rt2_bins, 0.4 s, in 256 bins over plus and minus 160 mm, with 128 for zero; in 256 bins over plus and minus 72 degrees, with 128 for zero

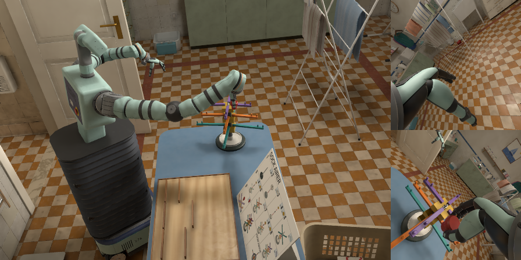R 555 -501 285, 2 -1 -100, 55 84 0, 30, tips 13 15 105, 20 59 105, 5 59 106. L 506 241 150, 0 0 -100, -100 0 0, 81, tips 13 10 103, 18 -89 104, 3 -90 105. Base. Camera -260 -1679 1256, 36 71 -61, 85 -52 -10

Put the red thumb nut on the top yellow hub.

0 138 167 130 128 128 146 207 129 135 127 128 125 128 128 126 127 128 129 128 128 128 128 0 128 128 128 128 128 128 128 128 128 128 128 128
